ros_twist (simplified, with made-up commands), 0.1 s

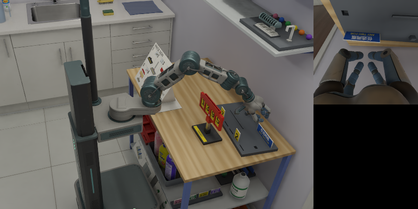R 758 -333 987, 60 -17 -78, 66 66 36, 26, tips 0 -22 158, 22 0 157, 0 22 157, -22 0 157. Base. Camera -338 -1370 2093, 32 73 -61, 93 -38 4

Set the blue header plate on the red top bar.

twist: {linear: {x: 0.067, y: -0.041, z: -0.140}, angular: {x: 0.20, y: -0.14, z: 0.05}}
gripper: {position: 0.026}
thumb: {thumb_x: 0.000, thumb_y: 0.000, thumb_z: 0.000}
index: {index_x: 0.000, index_y: 0.000, index_z: 0.000}
middle: {middle_x: 0.000, middle_y: 0.000, middle_z: 0.000}
ring: {ring_x: 0.000, ring_y: 0.000, ring_z: 0.000}
cmd_vel: {linear: {x: 0.000, y: 0.000}, angular: {z: 0.00}}
